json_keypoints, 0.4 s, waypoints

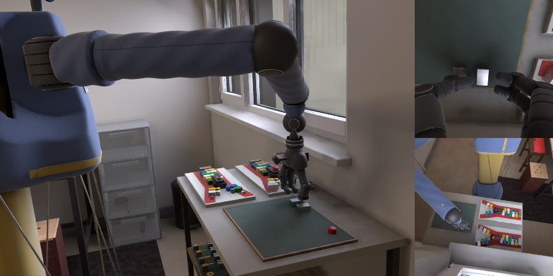R 786 -312 47, 0 1 -100, 15 99 1, 42, tips 0 -34 159, 15 31 160, -15 31 161. Camera 59 -1309 537, 37 90 -21, 92 -39 -7
{"arm": {"points": [786.8, -312.9, 166.6, 781.6, -342.9, 46.4, 791.1, -281.2, 46.8], "thumb": [0.0, -33.5, 158.9], "index": [15.2, 31.4, 160.1], "middle": [-15.2, 31.4, 160.6]}}

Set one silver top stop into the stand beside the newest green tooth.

{"arm": {"points": [786.1, -313.1, 151.1, 782.6, -337.8, 31.1, 789.3, -288.4, 31.1], "thumb": [0.0, -27.1, 158.9], "index": [15.2, 24.3, 160.1], "middle": [-15.2, 22.9, 160.6]}}
